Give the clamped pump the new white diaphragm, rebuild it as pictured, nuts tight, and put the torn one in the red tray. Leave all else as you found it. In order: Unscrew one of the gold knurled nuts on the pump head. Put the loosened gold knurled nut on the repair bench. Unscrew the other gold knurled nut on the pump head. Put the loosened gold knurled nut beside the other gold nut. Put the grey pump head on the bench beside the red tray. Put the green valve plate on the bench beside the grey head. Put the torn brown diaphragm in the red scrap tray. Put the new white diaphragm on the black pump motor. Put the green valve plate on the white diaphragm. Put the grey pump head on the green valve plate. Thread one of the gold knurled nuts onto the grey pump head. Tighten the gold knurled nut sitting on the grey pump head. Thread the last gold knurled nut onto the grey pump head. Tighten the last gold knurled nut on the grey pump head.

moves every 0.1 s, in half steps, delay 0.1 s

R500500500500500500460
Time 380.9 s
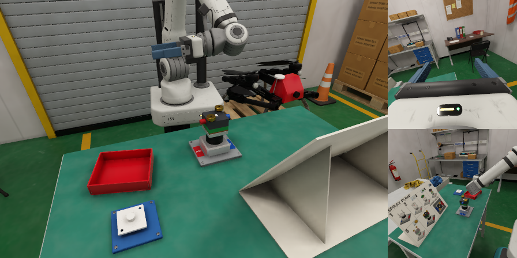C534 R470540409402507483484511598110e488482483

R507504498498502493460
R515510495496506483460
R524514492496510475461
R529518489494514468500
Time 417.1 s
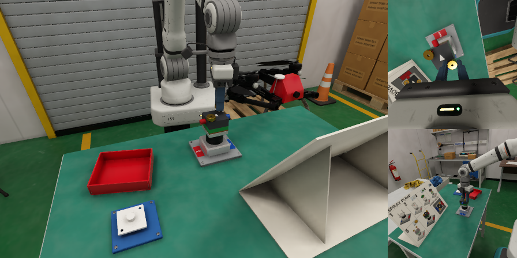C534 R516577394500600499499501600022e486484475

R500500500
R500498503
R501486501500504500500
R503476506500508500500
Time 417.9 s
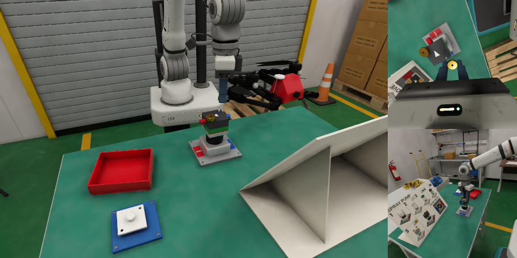C534 R521571401500600500515500599022e485482483

R544506570501536499500
R535516557501536499500
R526538543501538499500
R520560532501538499500
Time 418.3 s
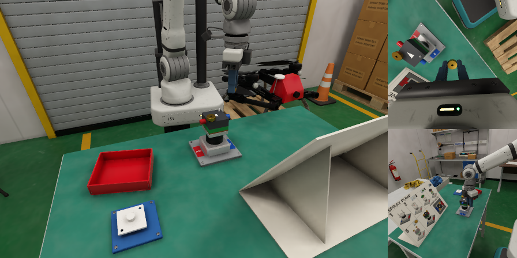C534 R529574415500600500541500591022e484481489

R514584521500538500500
R509600511500536500500
R504604504501536499500
R501598501500534497500
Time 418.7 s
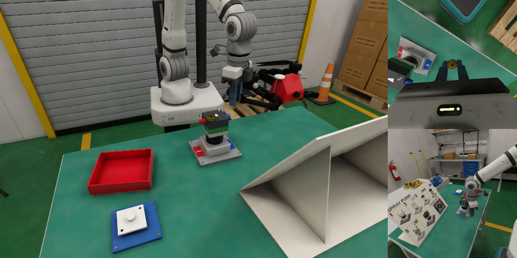C534 R532590419499600500562500578022e488482484

R500576503499524499500
R500554503500516500500
R500534500
R499522499
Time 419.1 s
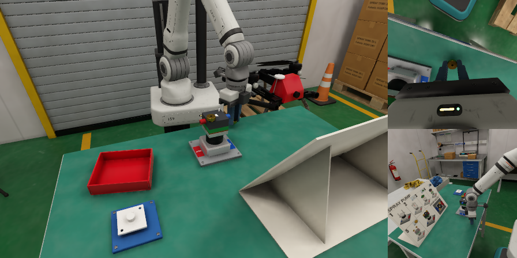C534 R532607419500600500576500565022e494485476

hold
R500502500
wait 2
R500500500
R500500500500500500516
hold
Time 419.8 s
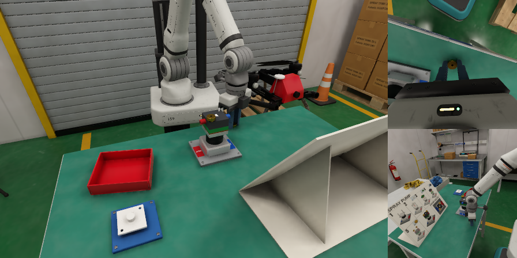C534 R532609419500600501577500564022e495486474

hold
hold
hold
hold
